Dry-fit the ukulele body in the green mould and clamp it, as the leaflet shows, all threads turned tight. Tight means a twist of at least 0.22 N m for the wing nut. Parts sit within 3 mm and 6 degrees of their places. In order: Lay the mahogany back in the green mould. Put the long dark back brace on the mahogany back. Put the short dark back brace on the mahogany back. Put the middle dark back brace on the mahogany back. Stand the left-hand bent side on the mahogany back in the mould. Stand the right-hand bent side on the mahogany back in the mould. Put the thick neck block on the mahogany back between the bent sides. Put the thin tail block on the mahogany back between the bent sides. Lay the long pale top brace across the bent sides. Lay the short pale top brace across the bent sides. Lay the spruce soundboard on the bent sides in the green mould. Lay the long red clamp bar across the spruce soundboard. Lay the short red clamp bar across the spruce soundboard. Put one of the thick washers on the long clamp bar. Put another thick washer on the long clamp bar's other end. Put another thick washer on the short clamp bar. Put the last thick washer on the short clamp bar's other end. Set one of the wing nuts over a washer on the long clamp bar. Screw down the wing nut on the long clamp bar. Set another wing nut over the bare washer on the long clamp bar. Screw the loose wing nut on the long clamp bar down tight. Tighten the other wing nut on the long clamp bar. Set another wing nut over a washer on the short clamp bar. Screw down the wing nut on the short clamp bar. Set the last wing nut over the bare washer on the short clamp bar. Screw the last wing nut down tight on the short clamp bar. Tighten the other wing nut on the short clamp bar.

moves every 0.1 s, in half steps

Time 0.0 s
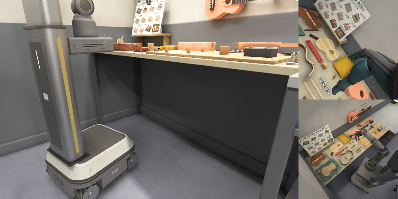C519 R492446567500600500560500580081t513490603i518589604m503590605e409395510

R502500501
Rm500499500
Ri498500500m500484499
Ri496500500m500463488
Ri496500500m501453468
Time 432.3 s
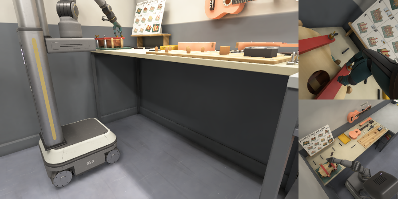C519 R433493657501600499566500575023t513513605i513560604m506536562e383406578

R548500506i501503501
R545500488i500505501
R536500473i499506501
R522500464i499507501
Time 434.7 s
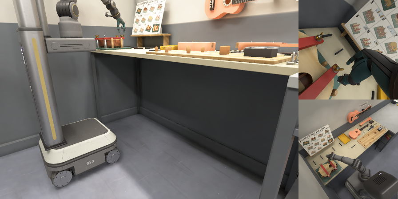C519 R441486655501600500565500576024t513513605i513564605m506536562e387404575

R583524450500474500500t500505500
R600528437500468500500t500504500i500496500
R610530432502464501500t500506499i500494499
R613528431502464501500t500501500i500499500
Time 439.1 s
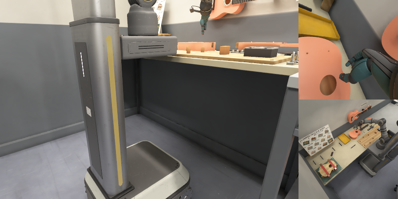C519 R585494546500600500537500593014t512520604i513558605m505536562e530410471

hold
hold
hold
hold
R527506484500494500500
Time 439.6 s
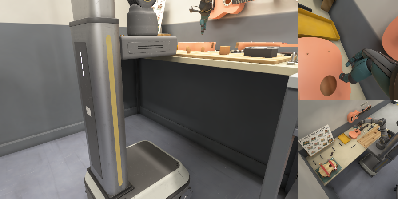C519 R585494546500600500537500593014t512520604i513558605m505536562e530410471

R556514466500488500500
R588526449500482500500
R605534436500478500500
R613546431500476500500
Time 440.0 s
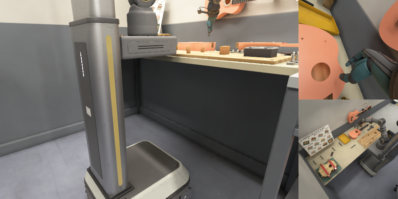C519 R594497541500600500530500595014t512520604i513558605m505536562e539416467

R610554429500476500500
R593554437500478500500
R572548448500484500500
R543532468500490500500
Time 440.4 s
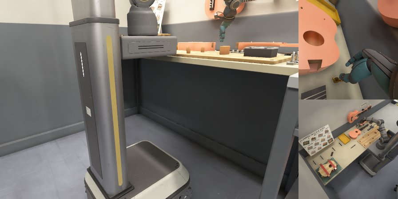C519 R611505530500600500517500598014t512520604i513558605m505536562e550429464

hold
R506506494
hold
hold
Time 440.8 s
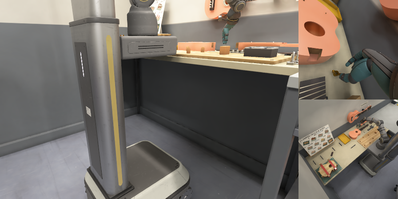C519 R615508527500600500514500599014t512520604i513558605m505536562e551432463

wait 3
R501498503
hold
R499498502
hold
hold
R500498500
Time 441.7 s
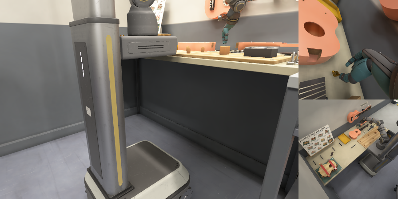C519 R614508527500600500515500599014t512520604i513558605m505536562e551432463

hold
R500506500
R501518498
R501536498502500501500
R501552498
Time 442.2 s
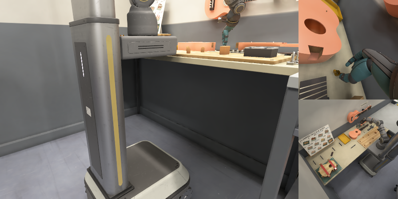C519 R615510527500600500515500599014t512520604i513558605m505536562e552434463

R501556498
R500548500
R500532500
R500518500
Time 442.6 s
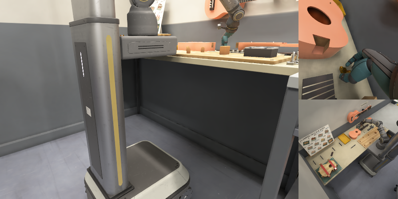C519 R615519527500600500515500599014t512520604i513558605m505536562e554438464

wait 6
R499500497
hold
hold
Rt501499500
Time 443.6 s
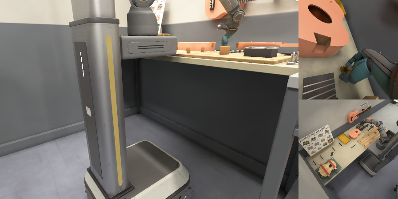C519 R615520527500600500515500599014t512521604i513559605m505536562e554439463

Rt501499501
hold
Rt500502500i499499500
R500502500t500506500i500496500
hold
Ri500496500
Rt500506499i500496500
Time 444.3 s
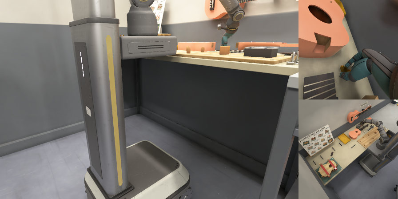C519 R615519527500600500515500599009t513524605i513554605m505536562e554439463

Rt500506499i500496500
Rt500506499i500496500
Rt500505500i500496500
Rt500503499i500497499
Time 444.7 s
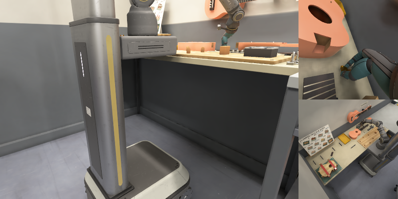C519 R615519527500600500515500599004t513527605i513552606m505536562e554439463

Rt501508497i501492497m500500498
Rt501513495i502488495m500500497
hold
R500498500t502514495i502489496m500500497
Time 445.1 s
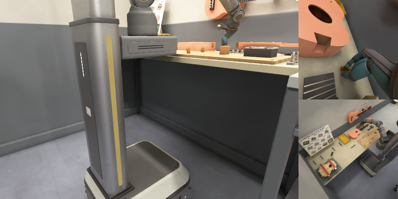C519 R615520527500600500515500599003t513528604i513550605m505537560e554439463

R500488500t502513496
R499472502m500500497
R493442503
R483414504
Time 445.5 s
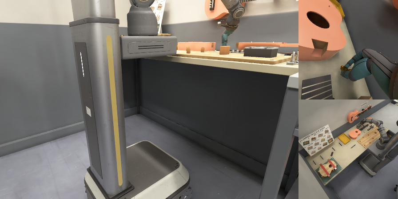C519 R614514527500600500515500599003t513528604i513551605m505537557e553436463

R463400510t501513496m500500497
R441400515
R414418525
R393436533m500501498
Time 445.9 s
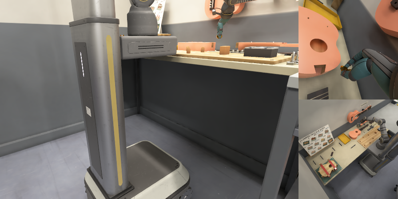C519 R604499530500600501515499599003t513528604i513551605m505537554e546423462

R374454540
R367466545499502502500
R362474544
R362480544
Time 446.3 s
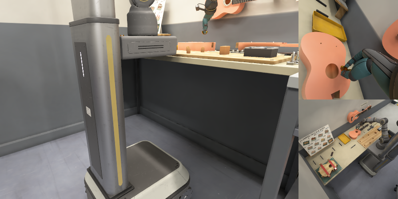C519 R583493537500600500516500599003t513528604i513551605m505538553e535411462

R359484545
R361486546
R361486546500502500500
R361486546
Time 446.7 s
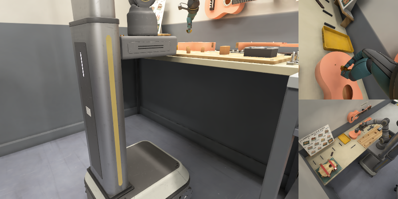C519 R563491544500600500516500599003t513528604i513551605m505538553e523403464

R361486546
R361486546
R361488546
R361488546
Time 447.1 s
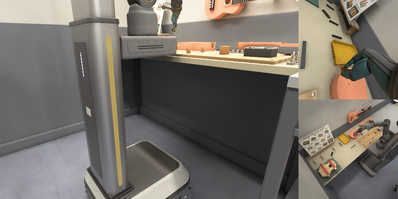C519 R538489553500600500517500599003t513528604i513551605m505538553e512399466

R361486546
R361486546502502501500
R361486546
R358486547
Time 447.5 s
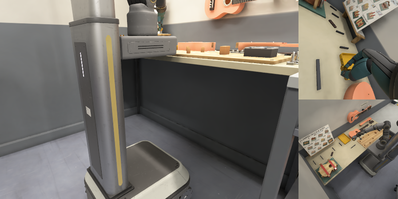C519 R515487561500600500517500598003t513528604i513551605m505538553e502398469

R358486547
R358486547
R358486547502502501500
R360486548
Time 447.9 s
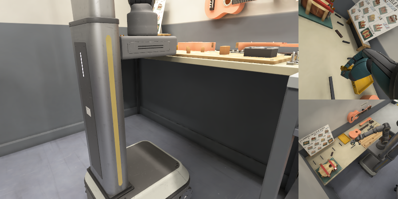C519 R495486568500600500518500598003t513528604i513551605m505538553e494399473

R360486548
R361486546500502500500
R361486543
R365486544
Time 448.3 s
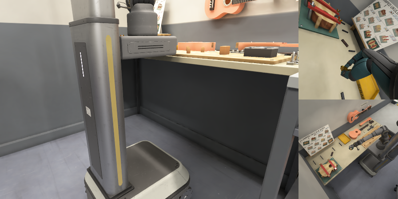C519 R473483576500600500519500598003t513528604i513551605m505538553e487402480

R383488538502502501500
R407490529
R442494518
R471496508
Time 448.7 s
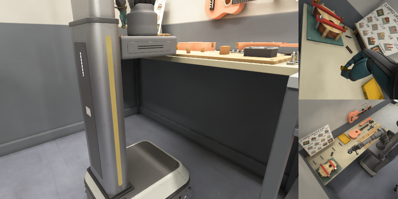C519 R456482581500600501520499598003t513528604i513551605m505538553e480407486

hold
hold
Rt503513495
hold
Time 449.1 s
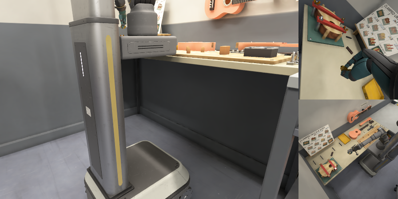C519 R455482582500600501520499598003t513529604i513551605m505538553e480407487

hold
hold
R506498499
Rt501512496
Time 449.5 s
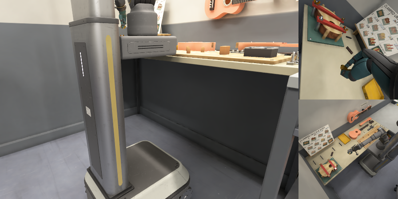C519 R455482582500600501520499598003t514529604i513551605m505538553e480407487

hold
hold
hold
B500503500
B499511500
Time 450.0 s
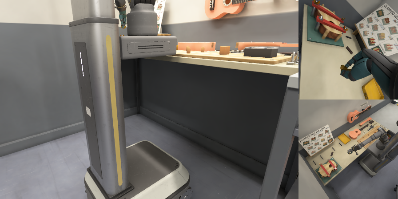C519 R455482582500600501520499598003t514529604i513551605m505538553e479407487

B498524500
B497536500
B497546499
Rt500512496i502488496 B496554499
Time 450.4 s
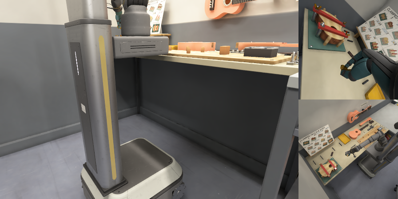C519 R445482592500600501520499598003t514529604i513551605m505538553e470407497

B496561499
B496564500
B496565500
B495563499
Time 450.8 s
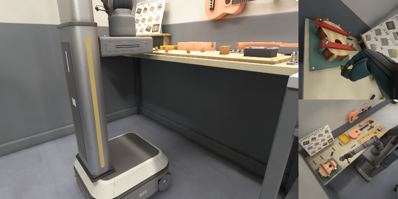C519 R427482612500600501520499598003t513529604i514551605m505538553e452407517

B495558499
B496551499
B497543500
B498532500
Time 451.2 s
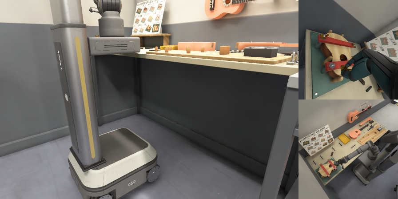C519 R412482629500600501520499598003t513529604i514551605m505538553e437407533

B499520500
hold
hold
hold
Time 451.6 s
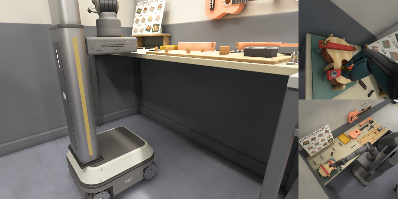C519 R409482633500600501520499598003t513529604i514551605m505538553e433407537

hold
hold
hold
hold
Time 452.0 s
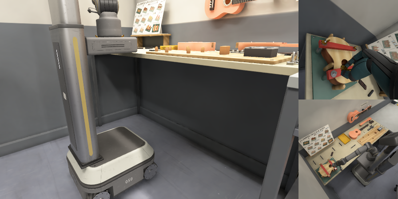C519 R409482633500600501520499598003t513529604i514551605m505538553e433407537

R501522498501504498500
R498544499502508497500
R498552499
R498544499
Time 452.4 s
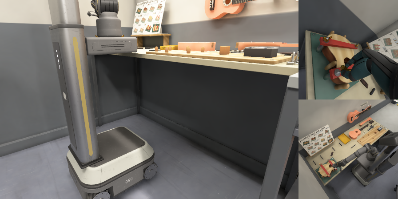C519 R408488633502600501523498597003t513529604i514551605m505538553e431409539

R501530498
R501520498
R503512499
hold
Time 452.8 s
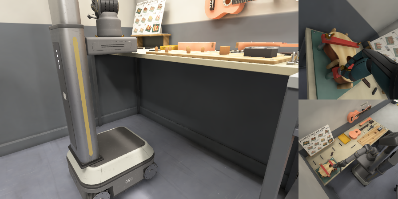C519 R408492633502600502523498597003t513529604i514551605m505538553e430410540

hold
hold
R503502499500502500500
R503506499
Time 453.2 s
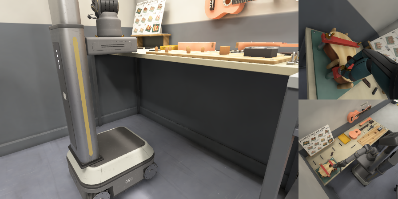C519 R408492633502600502524498597003t513529604i514551605m505538553e429410540

R503510499
R503512499499502502500
hold
hold
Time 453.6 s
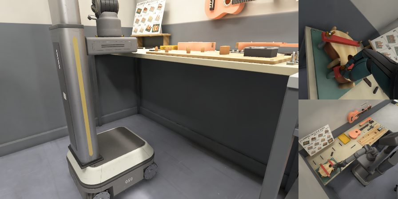C519 R409494633501600501525499597003t513529604i514551605m505538553e429411541

hold
Rt501509498i501490497
Rt500503499i500497499
Rt500499500i500501500
Rt500499500i500501500
Rt500498500i500502500
Rt500498500i500502500
Rt500494500i500506500m500500501
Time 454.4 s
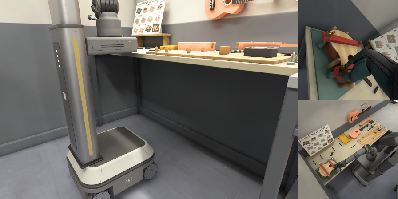C519 R409494633501600501525499597008t513526604i513554605m505538553e429411541

Rt500488500i500511500m500499505
Rt500489500m500498506
Rt500492500m500499506
Ri499503500m500500505
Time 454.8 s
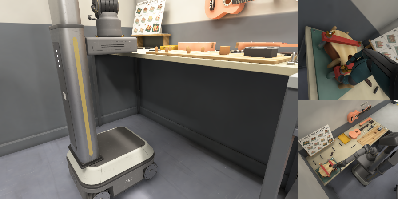C519 R409494633501600501525499597022t512515604i513564605m505536559e429411541

hold
hold
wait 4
R505490496499500502500
R507484493
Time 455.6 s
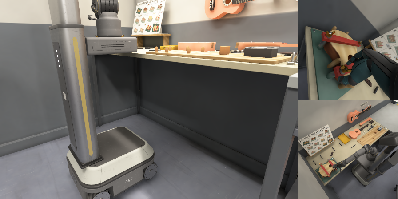C519 R409494633501600501525499597025t512514604i512566605m505536562e429411541

R510484487
R512488481499500502500
R516494467
R516498456
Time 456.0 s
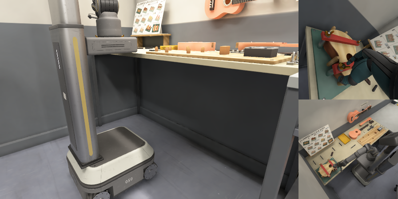C519 R410492630500600500525500597025t512513604i512566605m505536562e431408538

R504500451
R489500453
R471500468i500496500
R459500482
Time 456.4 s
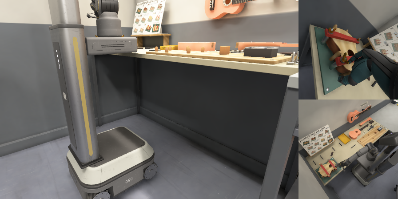C519 R409492623500600500525500597027t512513604i512570605m505536562e431405533

R456500503i501494500
R459500521i502493500
R471500536
R489498545i502496500
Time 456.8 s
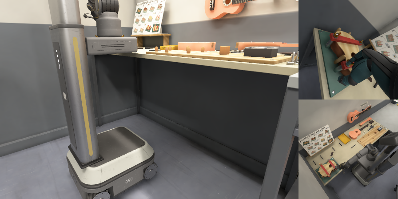C519 R403492624500600500525500597024t512513604i512563605m505536562e428408536

R512500545
R531500538i501503500
R544500520i500505500
R547500503i500506500
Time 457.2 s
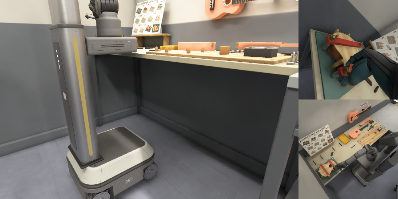C519 R405492631500600500525500597022t512513604i514560605m505536562e429410540

R545500483i499506501
R536498468i499506501
R522498457i498505500
R503500453
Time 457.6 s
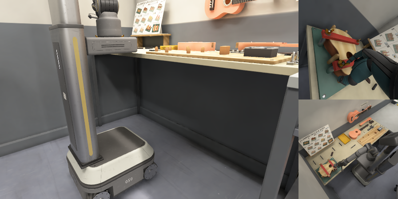C519 R411492627500600500525500597027t512513604i514569606m505536562e431407536

R481500458i498499500
R465500469i499496500
R458500488i500494500
R454500507i501492500
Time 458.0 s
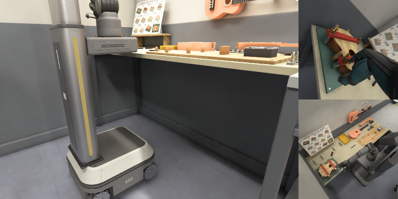C519 R407492622500600500525500597028t512513604i511571605m505536562e430406533

R461500525i502492500
R471500539i502493500
R489500545i502494500
R512500545i502499500
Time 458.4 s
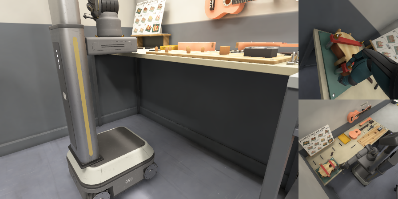C519 R402492627500600500525500597023t512513604i513561605m505536562e428409538

R534500533i501502500
R545500518i500504501
R549498497i500506501
R545498481i499506501
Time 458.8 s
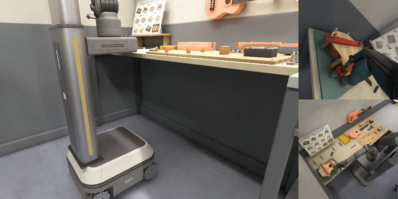C519 R407492631500600500525500597022t512513604i514560605m505536562e430410539

R534498464i499506500
R520500456i498504500
R498500454
R478500460
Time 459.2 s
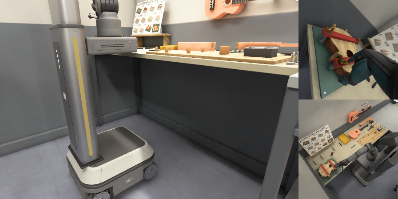C519 R411492625500600500525500597028t512513604i513571606m505536562e431406535

R462500474i499496499
R456500492i500494499
R456500510i501493499
R463498526i502493500
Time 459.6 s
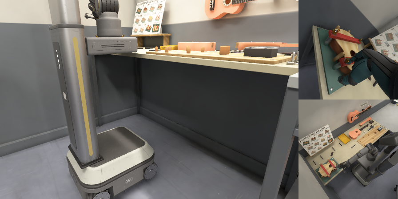C519 R406493623501600500525500597027t512513604i511569605m505536562e429407534

R476498539
R492500544
R519502542i501500501
R537500532i501502501
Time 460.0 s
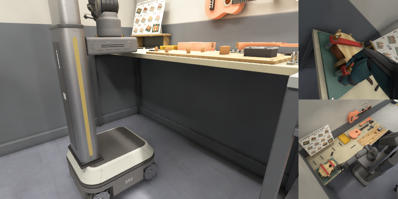C519 R403493629500600500525500597023t512513604i513560605m505536562e428410539

R547500515i500504501
R549498497i500505500
R542498477i499506500
R532500463i499506500
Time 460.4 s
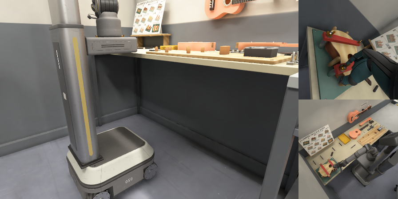C519 R409493631500600500524500597024t512513604i514563605m505536562e431409539

R512500454
R493500454
R474500463i499498500
R461498476i499495500
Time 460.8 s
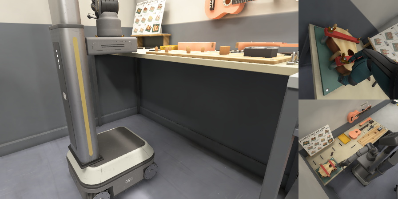C519 R410493624500600501525499597028t512513604i512572605m505536562e431406534

R455500496i500494500
R457500513i501492500
R465500530i502493500
R478500540i502494500
